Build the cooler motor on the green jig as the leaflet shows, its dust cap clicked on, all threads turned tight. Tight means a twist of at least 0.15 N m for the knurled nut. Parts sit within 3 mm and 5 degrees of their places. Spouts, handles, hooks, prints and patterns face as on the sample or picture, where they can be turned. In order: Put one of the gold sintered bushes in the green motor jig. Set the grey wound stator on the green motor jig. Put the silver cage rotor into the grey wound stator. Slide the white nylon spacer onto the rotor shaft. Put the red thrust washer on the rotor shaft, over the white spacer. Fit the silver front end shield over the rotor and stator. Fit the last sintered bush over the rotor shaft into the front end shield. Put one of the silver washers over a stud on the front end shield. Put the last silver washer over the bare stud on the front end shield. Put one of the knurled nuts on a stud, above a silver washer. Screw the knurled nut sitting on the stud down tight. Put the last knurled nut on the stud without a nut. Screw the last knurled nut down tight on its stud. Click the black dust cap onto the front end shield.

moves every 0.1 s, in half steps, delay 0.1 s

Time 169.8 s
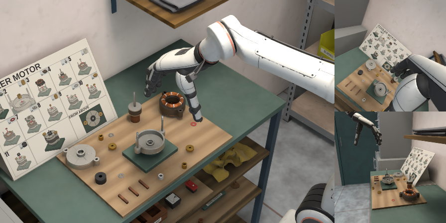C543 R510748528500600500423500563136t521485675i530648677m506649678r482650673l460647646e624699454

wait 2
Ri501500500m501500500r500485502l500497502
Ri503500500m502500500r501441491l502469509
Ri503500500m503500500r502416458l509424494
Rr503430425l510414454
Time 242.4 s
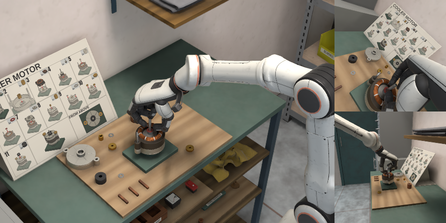C543 R494803563498600500409498541007t524546655i525588657m509561604r486559592l469557583e591699483

R502440501r500499502l501499501
R500436500
R501444498
R501456498
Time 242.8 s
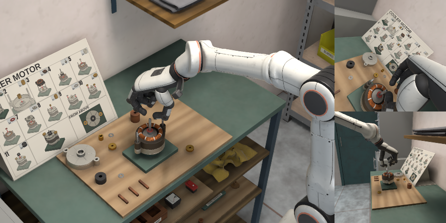C543 R494792563498600500409498541007t524546655i525587656m509562605r486557594l470556584e594698480

R502470501
R502482501
R503492500
R501496498
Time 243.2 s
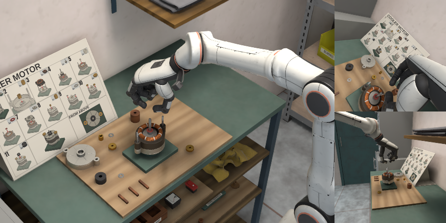C543 R494785563498600500409498541007t524546655i525587656m509562605r486557594l470556584e595698478

hold
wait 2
Rt500499501i500502503m500500502
Rt500489511i498514514m499501517
Rt500473521i499535522m498514545
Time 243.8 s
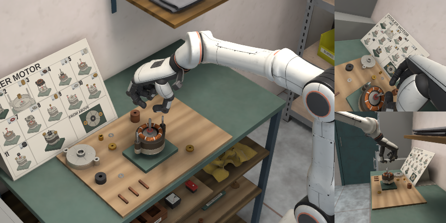C543 R494784563498600500409498541009t524545656i525589659m509562606r486557594l470556584e595698478

Rt500455520i503550516m497554565
Rt500451509i509542505m498581552
Rt497467499i505522498m501569524
Ri506508498m503536503
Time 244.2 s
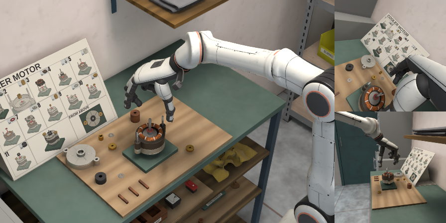C543 R494784563498600500409498541120t524494677i529644678m506627678r486557594l470556584e595698478

Rt498495499m503512499
hold
R501494498t500509501i501494501m500496500
R498484499500502500500t500515501i500488501m500489500
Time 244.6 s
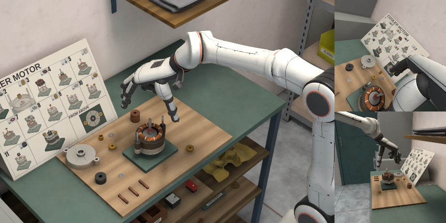C543 R494784563498600500409498541136t521485675i533648677m509649678r486557594l470556584e595698478

R493476499500506500500i500486501m500488500
R480482497500514500500t500505500i500489500m500488500
R467492494501524498500t500505500i500496500m500495500
R455506492501530498500t500504500i500498500m500495500
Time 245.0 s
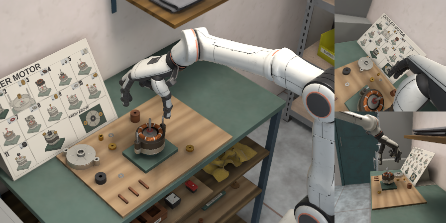C543 R490781562498600500412499548112t521499676i533631678m509634678r486557594l470556584e595698478

R448514492502534501500t500506500m500499500r500500499
R445520492502534501500t500508501i500497500m500497500r500500496l500500496
R443524491502534501500t500499500i500499500r500499500l500500501
R446528491502536501500t500497500m500499500r500500501l500500501
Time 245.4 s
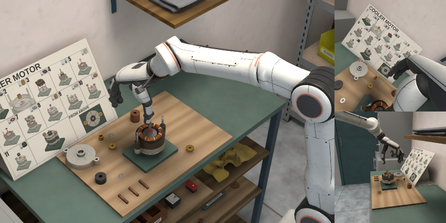C543 R479784561499600500427499569102t522507677i533630678m509631678r486557591l470556582e589699480

R446532491502536501500
R445532492502534501500
R445534492500534500500
R446536491501536498500
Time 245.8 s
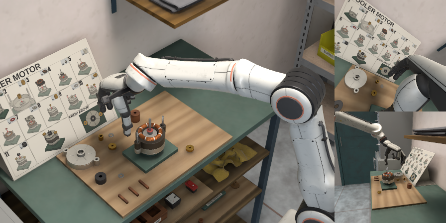C543 R466792559499600500449499586106t521503677i533630678m509630678r486557593l469556584e578703483

R446538491503536500500
R445540492502536501500
R447542493500534500500
R445544492500534500500
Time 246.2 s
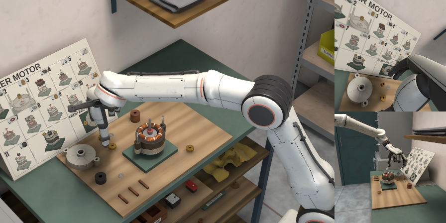C543 R454800557499600500474500597106t521503677i533630678m509630678r486557593l469556584e563710486

R448544492500534500500
R457542494500530500500
R464538494500524500500
R472532496502518501500
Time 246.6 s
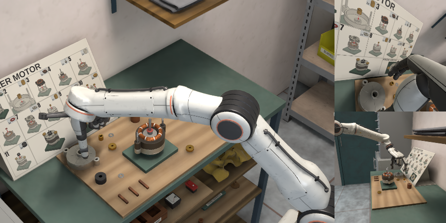C543 R444809556500600500496500600106t521503677i533630678m509630678r486557593l469556584e546723488

R480528497502512501500
R491518498500506500500
R499510502500502500500
R502502501
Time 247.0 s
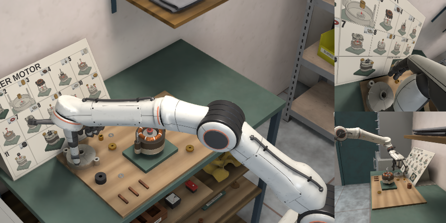C543 R439816555500600500507500600106t521503677i533630678m509630678r486557593l469556584e539732489

hold
hold
R504500498
R504506495
R502512494
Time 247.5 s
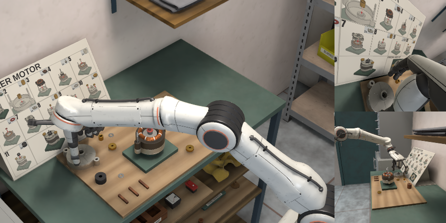C543 R439817555500600500507500600106t521503677i533630678m509630678r486557593l469556584e538732489

R502518494
R502522497
R502522497
R503518500
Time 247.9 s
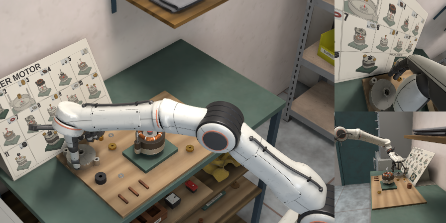C543 R439821554500600500507500600106t521503677i533630678m509630678r486557593l469556584e538733488

R503514500
R503510500
R503504500
R502500501
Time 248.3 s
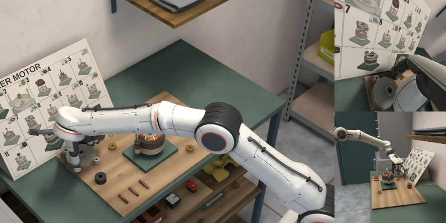C543 R439825554500600500507500600106t521503677i533630678m509630678r486557593l469556584e537734489

hold
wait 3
Rt500503500i500498500m500497500
Rt500505500i500496500m500495500
Rm500495500
